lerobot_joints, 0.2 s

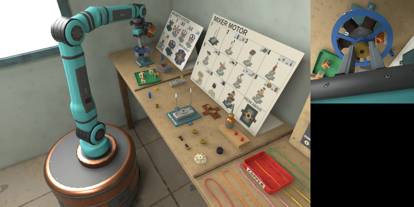R joints -60 1 101 0 78 89, 358 524 138, 0 0 -100, 49 87 0, 27. Camera 545 -952 802, -7 78 -63, 100 3 -7
{"j1.pos": -60.4, "j2.pos": 0.8, "j3.pos": 101.2, "j4.pos": 0.1, "j5.pos": 77.8, "j6.pos": 89.5, "grip.pos": 25}

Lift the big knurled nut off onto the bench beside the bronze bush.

{"j1.pos": -60.4, "j2.pos": 0.8, "j3.pos": 100.9, "j4.pos": 0.0, "j5.pos": 78.2, "j6.pos": 57.0, "grip.pos": 0}
